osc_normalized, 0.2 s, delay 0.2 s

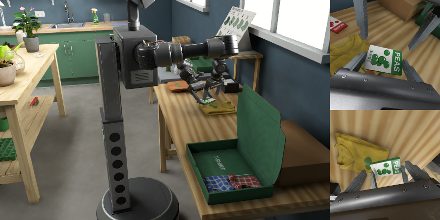R 489 -51 955, -12 23 -97, -89 -45 0, 108. L 469 -12 921, 35 -70 -62, -90 -44 0, 98. Base. Camera -238 -1686 1658, 23 88 -41, 96 -27 -2

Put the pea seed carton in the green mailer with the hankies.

[-0.003, 0.019, -0.060, 0.000, 0.000, 0.000, -0.96, 0.000, 0.000, 0.000, 0.000, 0.000, 0.000, -0.70, 0.000, 0.000, 0.000]
